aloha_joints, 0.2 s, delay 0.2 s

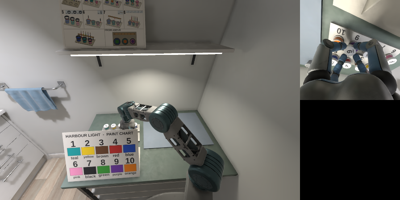R joints 24 -76 47 71 6 55 -23, 553 318 879, 12 5 -99, 35 93 9, 34, tips 0 -27 157, 27 0 157, 0 26 158, -27 0 157. Torso joints 577. Base. Camera 28 163 1565, 81 -1 -59, -2 -100 0
[0.425, -1.319, 0.819, 1.245, 0.111, 0.960, -0.404, 0.21, 0.000, -0.027, 0.157, 0.027, 0.000, 0.157, 0.000, 0.026, 0.158, -0.027, 0.000, 0.157, 0.577, 0.000, 0.000, 0.000]

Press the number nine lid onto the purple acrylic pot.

[0.397, -1.309, 0.852, 1.198, 0.117, 0.969, -0.393, 0.12, 0.000, -0.024, 0.156, 0.023, -0.001, 0.156, 0.000, 0.021, 0.155, -0.022, -0.001, 0.155, 0.577, 0.000, 0.000, 0.000]
